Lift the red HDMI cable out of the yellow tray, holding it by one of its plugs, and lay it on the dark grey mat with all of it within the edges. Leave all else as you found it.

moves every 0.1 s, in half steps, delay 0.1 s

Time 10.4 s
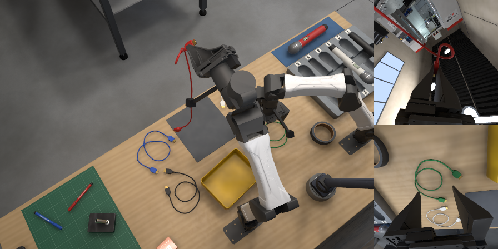C565 R571789376502600499418501443075 L494665385457475587454423455009

L502526499495500498500
L499558498486500493500
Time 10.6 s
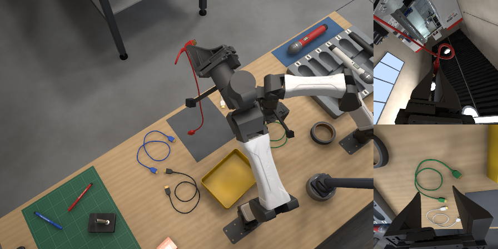C565 R571789376502600499418501443075 L494666385457475587454423455009

L500582496483500486500
L504590494487502475500
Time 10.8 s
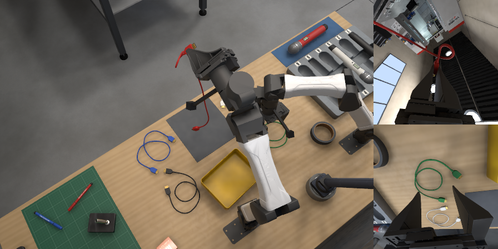C565 R571789376502600499418501443075 L494672385456481588452422459009

L501586493494502463500
L504582494500500452500
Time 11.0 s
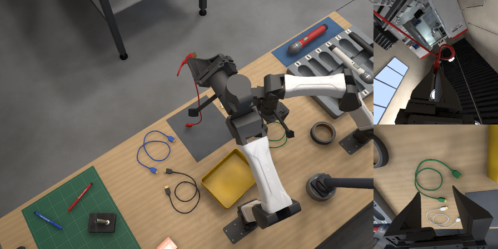C565 R571789376502600499418501443075 L494684385456492589443426465009

L503582492506498445500
L504584494507496442500
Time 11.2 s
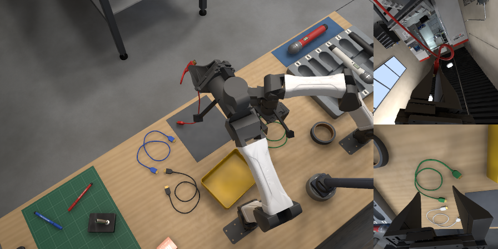C565 R571789376502600499418501443075 L494690385455498589434434465009

L503586497507494442500
L504586500507492442500
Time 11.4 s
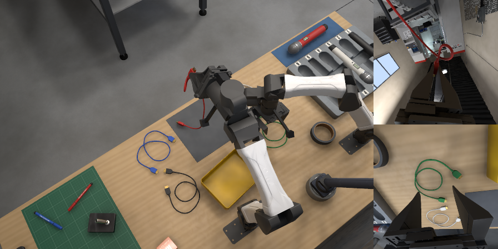C565 R571789376502600499418501443075 L494699385454505589422449463009

L504584498507490442500
L505584498507488442500
